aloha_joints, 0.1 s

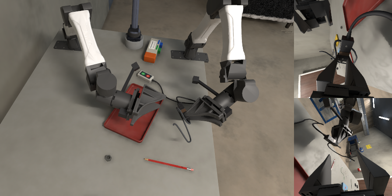R joints 27 46 79 -20 40 91, 512 112 163, 20 97 -16, 25 11 96, 75. L joints -10 25 106 1 35 44, 524 220 109, 56 -74 -38, -8 40 -91, 24. Camera 958 34 717, -63 5 -77, -2 100 9
[-0.171, 0.436, 1.847, 0.018, 0.603, 0.760, 0.32, 0.477, 0.801, 1.370, -0.347, 0.698, 1.594, 1.00]

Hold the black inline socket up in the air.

[-0.171, 0.427, 1.983, -0.334, 0.618, 1.104, 0.19, 0.483, 0.799, 1.370, -0.344, 0.710, 1.587, 1.00]
